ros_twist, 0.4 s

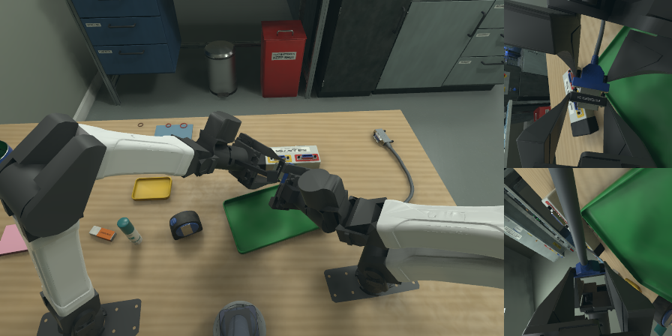R 301 -176 77, 87 30 -39, -49 40 -77, 53. L 328 -133 85, 27 -74 -62, -50 44 -75, 59. Camera -86 -11 639, 61 -9 -79, -15 -99 0

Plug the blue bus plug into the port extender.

right_twist: {linear: {x: -0.001, y: -0.004, z: 0.001}, angular: {x: -0.02, y: 0.03, z: 0.01}}
right_gripper: {position: 0.043}
left_twist: {linear: {x: -0.002, y: -0.004, z: 0.000}, angular: {x: 0.00, y: 0.02, z: 0.02}}
left_gripper: {position: 0.049}
